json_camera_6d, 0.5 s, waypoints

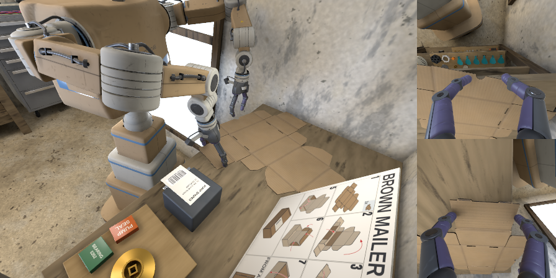R 18 49 714, 15 64 75, -59 -56 59, 111, tips 0 -66 146, 0 61 147. L 137 -131 905, 0 79 62, 64 -47 61, 56, tips 0 37 146, 0 -36 147. Base. Camera 1357, 7 -75 -65
{"right": {"position": [0.018, 0.049, 0.714], "rotation": [-0.797, 0.527, -0.295, -0.586, -0.556, 0.590], "gripper": 0.111, "thumb": [0.000, -0.066, 0.146], "index": [0.000, 0.061, 0.147]}, "left": {"position": [0.137, -0.131, 0.905], "rotation": [-0.769, -0.397, 0.501, 0.639, -0.472, 0.607], "gripper": 0.056, "thumb": [0.000, 0.037, 0.146], "index": [0.000, -0.036, 0.147]}, "base": [0.000, 0.000, 0.000]}

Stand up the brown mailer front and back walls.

{"right": {"position": [0.031, 0.070, 0.693], "rotation": [-0.675, 0.624, -0.393, -0.728, -0.481, 0.488], "gripper": 0.089, "thumb": [0.000, -0.058, 0.147], "index": [0.000, 0.052, 0.148]}, "left": {"position": [0.136, -0.131, 0.905], "rotation": [-0.769, -0.395, 0.502, 0.639, -0.472, 0.607], "gripper": 0.057, "thumb": [0.000, 0.037, 0.146], "index": [0.000, -0.036, 0.146]}, "base": [0.000, 0.000, 0.000]}
